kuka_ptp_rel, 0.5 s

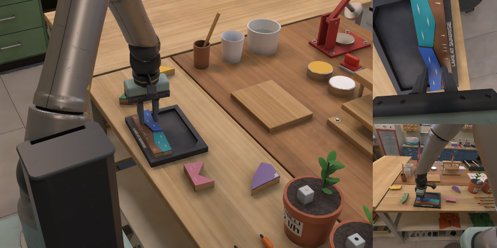R joints 47 33 1 115 -1 32 -35, 359 -334 43, 0 0 -100, 18 98 0, 27. Torso joints 541. Base. Camera -683 117 889, 70 -38 -61, -48 -88 0

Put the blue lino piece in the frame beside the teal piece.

PTP_REL {A1 0.22, A2 0.28, A3 0.25, A4 -0.33, A5 0.16, A6 0.68, A7 -0.19}
GRIP(36.7)
